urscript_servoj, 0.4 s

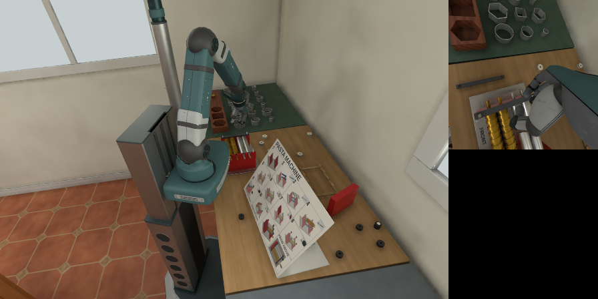R joints -78 19 121 28 22, 119 420 173, -30 -33 -89, 47 77 -44, 11, tips 18 29 107, 17 65 108, 6 43 74. Torso joints 727. Base. Camera 363 -617 865, -23 75 -62, 97 24 -8
servoj([-1.3673, 0.3352, 2.1181, 0.4845, 0.3859])
rq_move(226)
set_thumb([0.018, 0.029, 0.107])
set_index([0.017, 0.065, 0.108])
set_middle([0.006, 0.043, 0.074])
set_torso([0.727])
set_base([0.000, 0.000, 0.0000])

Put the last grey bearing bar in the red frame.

servoj([-1.3497, 0.3695, 2.0426, 0.6475, 0.6457])
rq_move(225)
set_thumb([0.018, 0.028, 0.107])
set_middle([0.006, 0.043, 0.075])
